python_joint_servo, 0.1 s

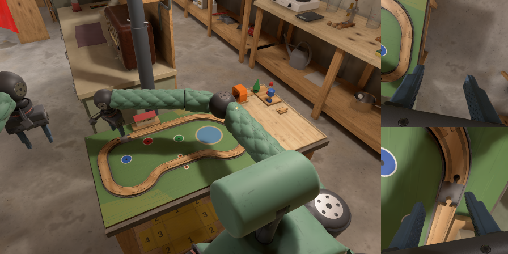R joints 96 1 -89 69 88 -96 129, 856 223 103, 8 -9 -99, 88 47 3, 54. L joints 149 67 -123 107 116 -106 37, 621 479 365, 0 0 -100, -1 100 0, 54. Torso joints 444. Base. Camera -121 265 965, 67 -29 -68, -41 -91 -2
right.servo_j([1.668, 0.012, -1.547, 1.198, 1.534, -1.676, 2.260])
right.gripper.move(0.054)
left.servo_j([2.607, 1.176, -2.147, 1.863, 2.027, -1.848, 0.649])
left.gripper.move(0.054)
torso.move(0.444)
base.move(0.000, 0.000, 0.000)

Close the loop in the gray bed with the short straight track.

right.servo_j([1.693, 0.130, -1.523, 1.321, 1.567, -1.708, 2.302])
left.servo_j([2.608, 1.175, -2.146, 1.859, 2.028, -1.850, 0.647])
torso.move(0.441)
